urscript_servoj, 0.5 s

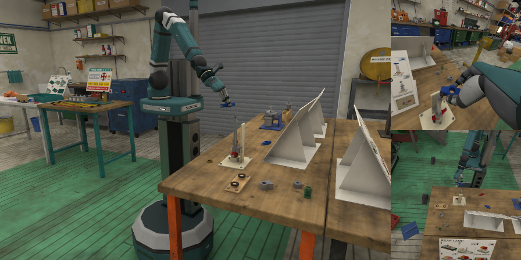R joints -75 10 128 -3 43, 164 510 287, -32 36 -87, 74 67 0, 12, tips 15 28 124, 15 64 125, 7 45 62. Torso joints 686. Base. Camera 1168 1055 471, -78 -57 -26, -58 81 -2
servoj([-1.3049, 0.1721, 2.2258, -0.0537, 0.7445])
rq_move(224)
set_thumb([0.015, 0.028, 0.124])
set_index([0.015, 0.064, 0.125])
set_middle([0.007, 0.045, 0.062])
set_torso([0.686])
set_base([0.000, 0.000, 0.0000])

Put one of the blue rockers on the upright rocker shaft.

servoj([-1.2822, 0.2050, 2.2530, -0.1005, 0.7233])
rq_move(255)
set_thumb([0.016, 0.047, 0.118])
set_index([0.018, 0.045, 0.119])
set_base([0.000, 0.000, 0.0003])
